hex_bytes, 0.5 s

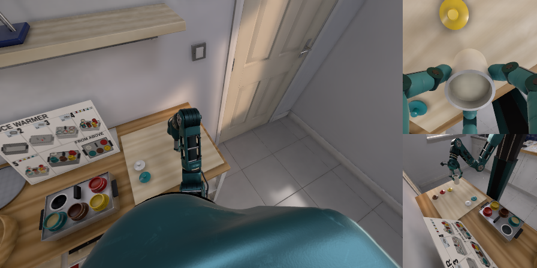R -91 599 373, 0 100 1, 72 0 -70, 49, tips 0 -33 152, 29 17 152, -27 16 151. Base. Camera 1606, 0 82 58, 100 0 0

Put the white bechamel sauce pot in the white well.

27F5CE7667FF80A46EC4E800800800800800800800800800800800800
